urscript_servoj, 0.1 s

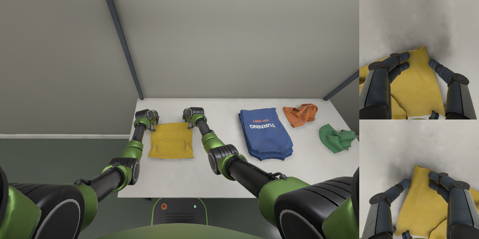R joints -14 27 47 16 -36 157, 654 -61 819, 0 0 -100, -89 -46 0, 38, tips 0 -28 145, 12 27 147, -12 27 147. L joints -2 19 59 19 -42 150, 636 179 819, 0 0 -100, 93 -37 0, 38, tips 0 28 145, 12 -27 147, -12 -27 147. Torso joints 748. Base. Head 0 57. Camera 104 0 1740, 54 0 -84, 0 -100 0
servoj([-0.2425, 0.4748, 0.8194, 0.2706, -0.6228, 2.7364]) # right
rq_move(179) # right
set_thumb([0.000, -0.028, 0.145]) # right
set_index([0.012, 0.027, 0.147]) # right
set_middle([-0.012, 0.027, 0.147]) # right
servoj([-0.0323, 0.3389, 1.0319, 0.3365, -0.7294, 2.6158]) # left
rq_move(178) # left
set_thumb([0.000, 0.028, 0.145]) # left
set_index([0.012, -0.027, 0.147]) # left
set_middle([-0.012, -0.027, 0.147]) # left
set_torso([0.748])
set_base([0.000, 0.000, 0.0000])
set_head([0.0006, 1.0000])

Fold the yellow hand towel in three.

servoj([-0.2414, 0.4800, 0.7994, 0.2770, -0.6096, 2.7276]) # right
servoj([-0.0321, 0.3443, 1.0120, 0.3420, -0.7162, 2.6074]) # left
